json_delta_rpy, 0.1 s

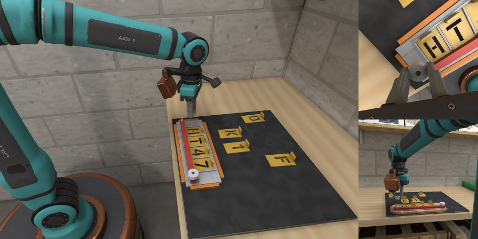R 487 311 79, 1 0 -100, -5 -100 0, 29. Camera 605 -293 507, -21 77 -60, 97 24 -3

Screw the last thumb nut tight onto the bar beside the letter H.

{"arm": {"position": {"x": -6.8, "y": -1.0, "z": -3.9}, "rotation": {"roll": -0.2, "pitch": 0.2, "yaw": 3.9}, "grip": 0.00}}
